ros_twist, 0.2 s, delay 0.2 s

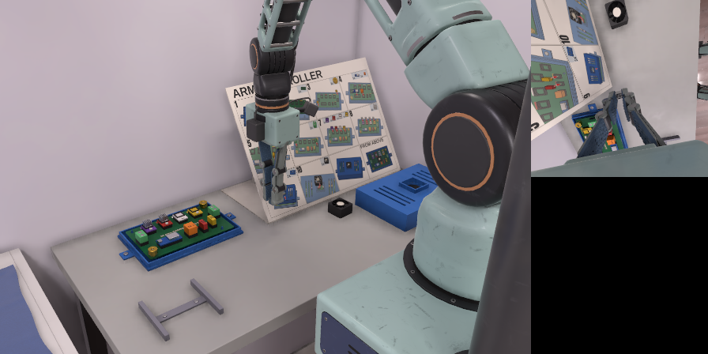R 543 -116 89, 0 -1 -100, -100 -3 0, 13. Base. Camera -210 449 598, 72 -52 -45, -59 -81 -1

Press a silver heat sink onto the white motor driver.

twist: {linear: {x: 0.175, y: 0.191, z: -0.009}, angular: {x: -0.02, y: 0.02, z: -0.03}}
gripper: {position: 0.000}
cmd_vel: {linear: {x: 0.000, y: 0.000}, angular: {z: 0.00}}
